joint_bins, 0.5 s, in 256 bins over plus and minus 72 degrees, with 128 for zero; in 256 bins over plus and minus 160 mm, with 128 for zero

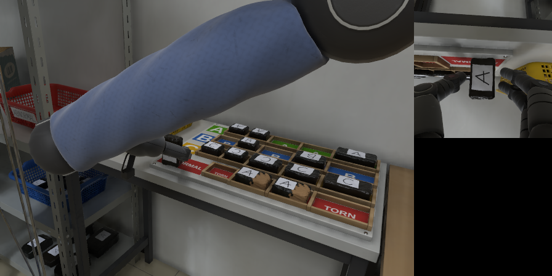R joints 27 59 -119 126 81 -31 -58, 424 -284 51, 85 11 -51, -12 99 1, 65, tips 0 -45 177, 15 43 178, -15 43 178. Torso joints 890. Base. Camera -123 -772 398, 76 52 -39, 59 -81 5

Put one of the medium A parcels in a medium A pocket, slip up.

99 123 158 112 130 161 128 109 128 128 128 128 128 128 128 128 128 127 128 128 128
